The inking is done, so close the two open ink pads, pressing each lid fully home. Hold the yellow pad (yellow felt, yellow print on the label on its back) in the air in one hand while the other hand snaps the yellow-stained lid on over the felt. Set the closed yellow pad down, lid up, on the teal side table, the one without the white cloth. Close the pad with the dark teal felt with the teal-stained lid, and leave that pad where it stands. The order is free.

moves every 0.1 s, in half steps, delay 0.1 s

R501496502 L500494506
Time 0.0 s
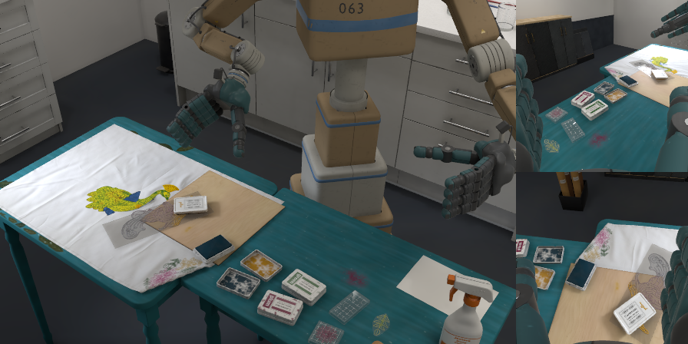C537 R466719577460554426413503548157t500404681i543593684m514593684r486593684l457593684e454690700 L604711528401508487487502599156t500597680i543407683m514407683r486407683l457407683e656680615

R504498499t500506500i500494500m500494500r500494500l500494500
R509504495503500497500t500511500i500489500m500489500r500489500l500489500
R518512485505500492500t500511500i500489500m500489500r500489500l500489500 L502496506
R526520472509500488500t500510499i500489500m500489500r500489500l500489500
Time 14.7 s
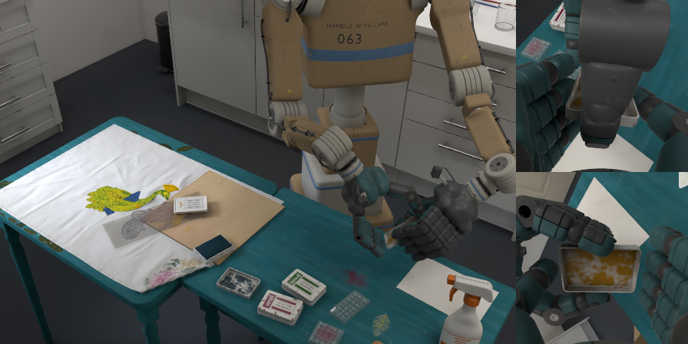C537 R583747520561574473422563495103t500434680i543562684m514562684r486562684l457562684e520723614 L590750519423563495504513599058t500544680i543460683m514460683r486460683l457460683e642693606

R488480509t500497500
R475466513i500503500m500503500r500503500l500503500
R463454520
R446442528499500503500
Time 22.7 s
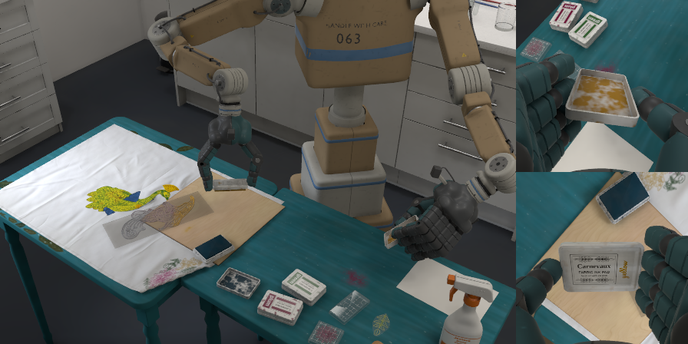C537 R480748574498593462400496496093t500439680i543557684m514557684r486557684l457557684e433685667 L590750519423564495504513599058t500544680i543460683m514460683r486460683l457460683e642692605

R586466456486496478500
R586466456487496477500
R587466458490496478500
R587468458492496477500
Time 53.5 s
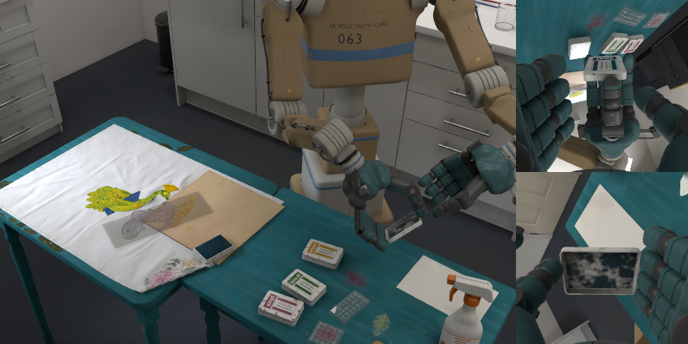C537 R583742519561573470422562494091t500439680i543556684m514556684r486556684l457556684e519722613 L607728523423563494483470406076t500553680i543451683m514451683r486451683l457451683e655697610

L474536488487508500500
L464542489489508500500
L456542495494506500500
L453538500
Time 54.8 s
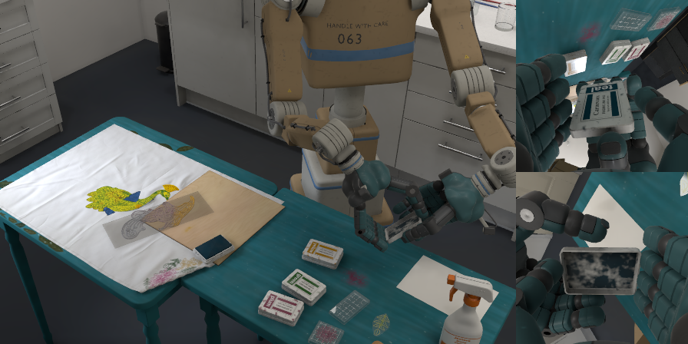C537 R583742519561573470422563494091t500439680i543556684m514556684r486556684l457556684e519722613 L592745518422563494477463410076t500553680i543451683m514451683r486451683l457451683e643693606

Lt500488500i500512500m500512500r500512500l500512500
Lt500488500i500512500m500512500r500499500l500512500
Lt500498500i500500499m500499500r500499500l500499500
Lt500493499i500501499m500501499r500501499l500501499
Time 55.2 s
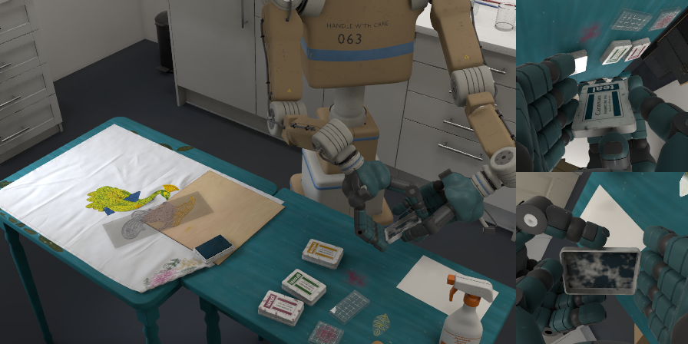C537 R583742519561573470422562494091t500439680i543556684m514556684r486556684l457556684e519722613 L592745519422563494477463410060t500545680i543459684m514459684r486459684l457459684e643694606

Lt500488498i500504499m500504499r500503499l500504499
Lt500487498r500505499
Lt500487498i500506499m500506499r500507499l500506499
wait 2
Rt500505500i500498500m500498500r500498500l500498500
Rt500499500i500499500m500499500r500499500l500499500
Ri500501500m500501500r500501500l500501500
Rt500498500i500502500m500502500r500502500l500502500
Rt500498500i500503500m500503500r500503500l500503500
Rt500497500i500504500m500504500r500504500l500504500
Rt500495500i500505500m500505500r500506500l500505500
Rt500497500
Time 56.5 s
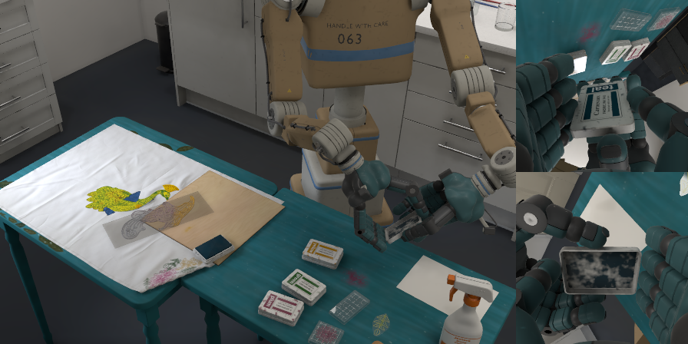C537 R583742519561573470422563494097t500436680i543559684m514559684r486559684l457559684e519722613 L592745518422563494477463410059t500544680i543459684m514459684r486459684l457459684e643693606

Ri500503500m500503500r500503500l500503500
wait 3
R496492506t500497500i500503500m500503500r500503500l500503500
R490486508
R481474511i500503500m500503500r500503500l500503500
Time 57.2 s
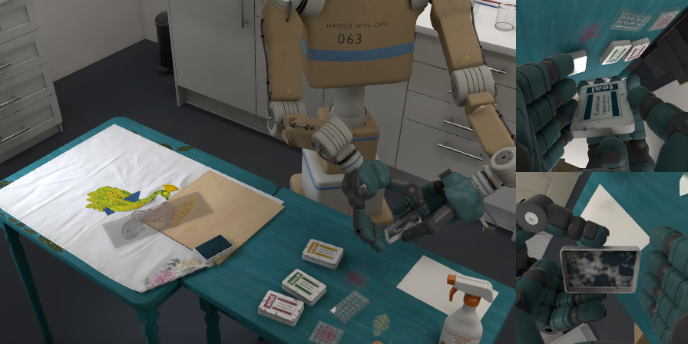C537 R582742519561573470422563494105t500433680i543564684m514564684r486564684l457564684e519722613 L592745518422563494477463410059t500544680i543459684m514459684r486459684l457459684e643693606

R472462516
R461452522
R454442525
R452438526
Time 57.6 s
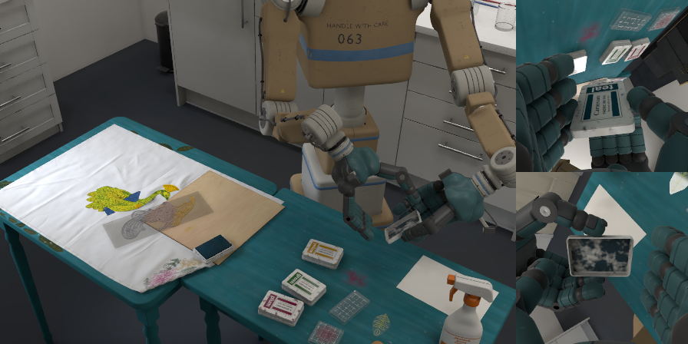C537 R575733523561573470422562495108t500432680i543565684m514565684r486565684l457565684e513722613 L592745518422563494477463410059t500544680i543459684m514459684r486459684l457459684e643694606

R452438526 L501494508496502499500
R459446523 L501494508478516499500
R470458517 L501496508459534498500
R481470511 L500494506437550495500
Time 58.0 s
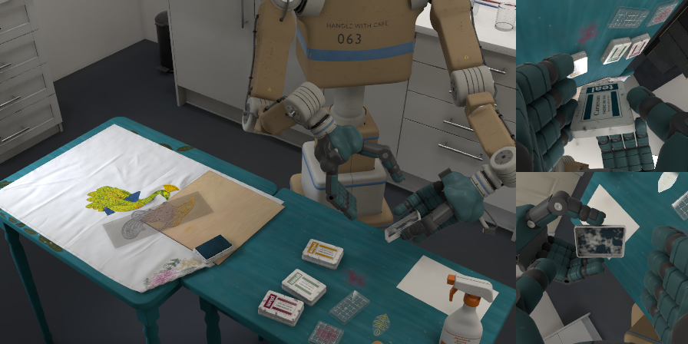C537 R565722527561573470422562495108t500432680i543565684m514565684r486565684l457565684e502720612 L591745519422562494469453417059t500544680i543459684m514459684r486459684l457459684e643694606

R488480509 L500494506423560494500
L501496508417566494500
L501494508415568494500
L501494508415568494500
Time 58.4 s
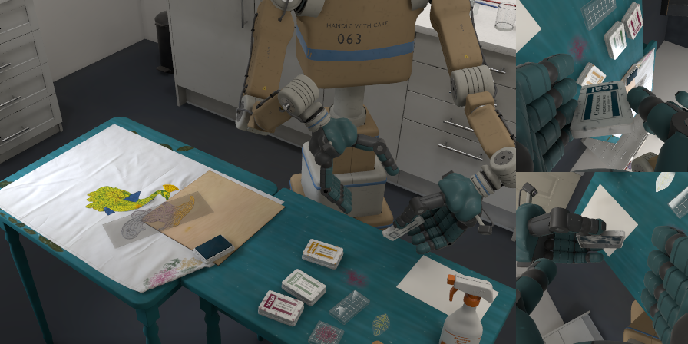C537 R563719529561573470422563495108t500432680i543565684m514565684r486565684l457565684e497718611 L591745518422562494440423477059t500544680i543459684m514459684r486459684l457459684e643693606

L501494508417568494500
L501494508417568494500
L501494508415568494500
R504494505500498500500 L502496510415568494500
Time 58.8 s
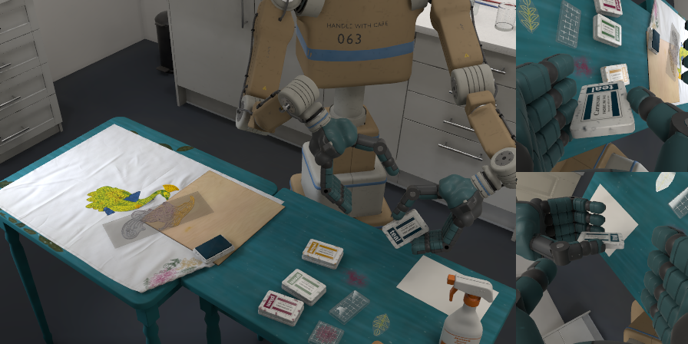C537 R563719528561573470422563494108t500432680i543565684m514565684r486565684l457565684e497718611 L591745518422562495446437556059t500544680i543459684m514459684r486459684l457459684e643692605

R505494509 L502494510415566494500
R505494507 L502494510415566494500
L502494510417568494500
L501494508426560495500
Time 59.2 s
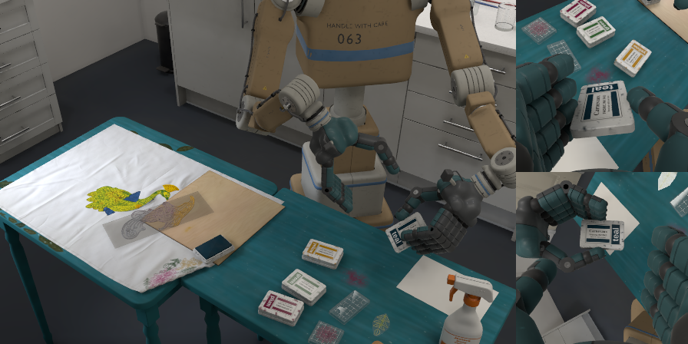C537 R563718529561573471422563494108t500432680i543565684m514565684r486565684l457565684e498718611 L591745518422562495487492599059t500544680i543459684m514459684r486459684l457459684e643693606

L501494508437550495500
L502496510454536495500
L501494508470524498500
L501494508485512499500
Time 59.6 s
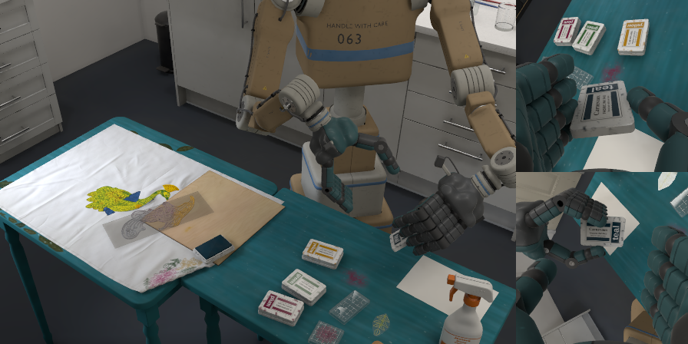C537 R563718529562573471422563494108t500432680i543565684m514565684r486565684l457565684e498718611 L591745518422562495522536591059t500544680i543459684m514459684r486459684l457459684e643693605

hold
hold
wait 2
R503496503 L502494510
hold
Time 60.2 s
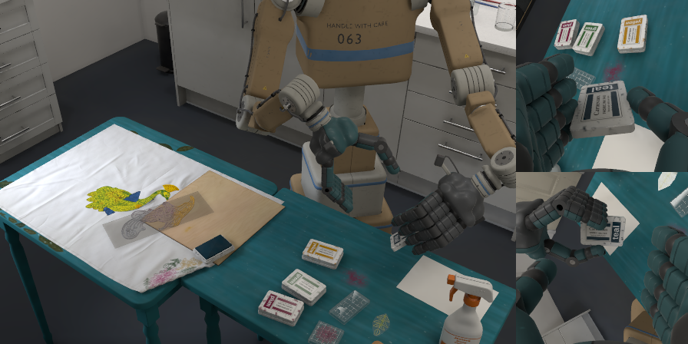C537 R563718529561573471422563494108t500432680i543565684m514565684r486565684l457565684e498718611 L592745518422563495524537590059t500544680i543459684m514459684r486459684l457459684e643693605

R503496503
hold
hold
R506504500
R514512497502502499500
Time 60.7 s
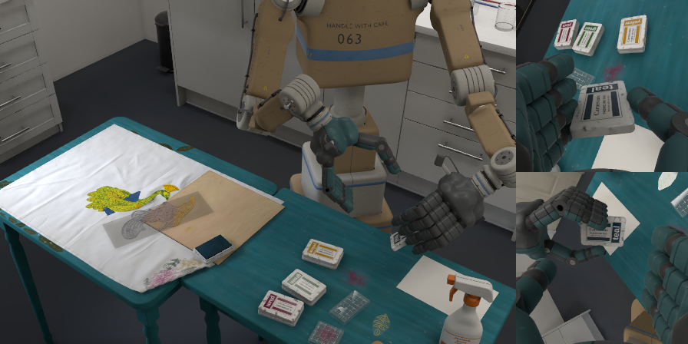C537 R564718529561573471422563494108t500432680i543565684m514565684r486565684l457565684e498718611 L592745519422563495524537590059t500544680i543459684m514459684r486459684l457459684e643693605

R527524492
R538536486502504499500
R548552481502506499500
R557562475502506499500
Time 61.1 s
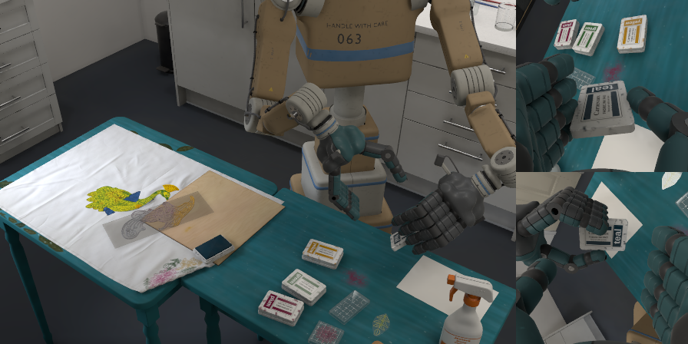C537 R569724527562573471423563496108t500432680i543565684m514565684r486565684l457565684e504720611 L592745518422563495524537590059t500544680i543459684m514459684r486459684l457459684e643693606

R559566475
R557562475
R548554480
R537542485
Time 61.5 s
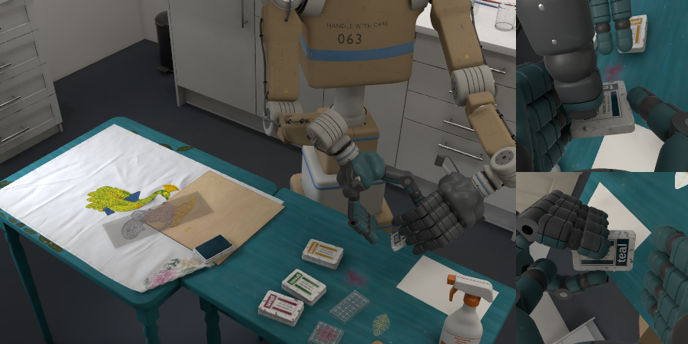C537 R581739521561573471423564498108t500432680i543565684m514565684r486565684l457565684e518722613 L592745518422563495524537590059t500544680i543459684m514459684r486459684l457459684e643693606

R524526489 L499494509500502500500
R513514495 L499494509
R506504500
R501500502500502500500
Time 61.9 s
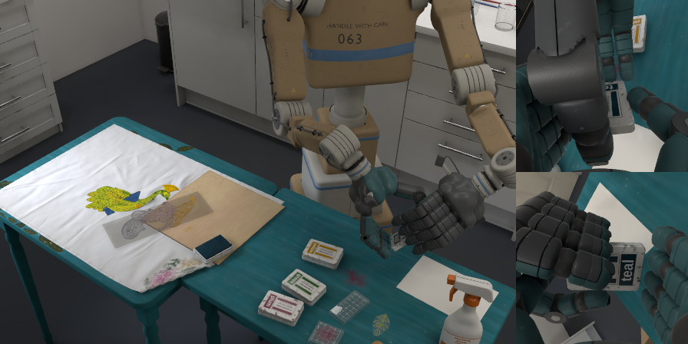C537 R587746518561573471423564498108t500432680i543565684m514565684r486565684l457565684e523722613 L592744518422562495524537590059t500544680i543459684m514459684r486459684l457459684e643692605

hold
Rt500503500i500498500m500498500r500498500l500498500
Rt500509500i500492500m500492500r500492500l500492500
Rt500512500i500489500m500489500r500489500l500489500
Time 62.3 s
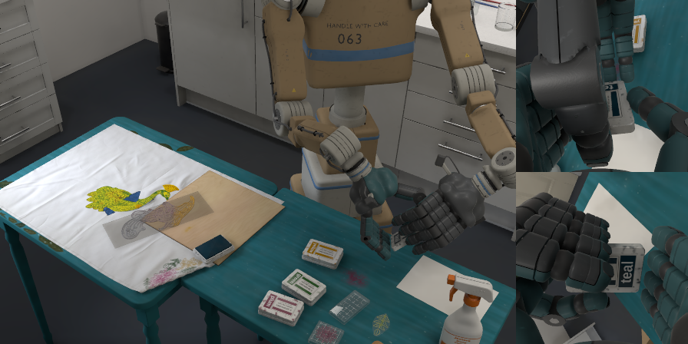C537 R587747518561573470423564499107t500432680i543565684m514565684r486565684l457565684e523722613 L592745518422563495524537590059t500544680i543459684m514459684r486459684l457459684e643692605

Rt500512500i500489500m500489500r500489500l500489500
Rt500512500i500488500m500488500r500496500l500488500
Rt500502500i500500499m500500499r500500499l500500499
Rt500508500i500499500m500499500r500499500l500499500
Rt500513500i500497500m500497500r500497500l500497500
Rt500515499i500495500m500495500r500495500l500495500
Ri500493500m500493500r500493500l500494500
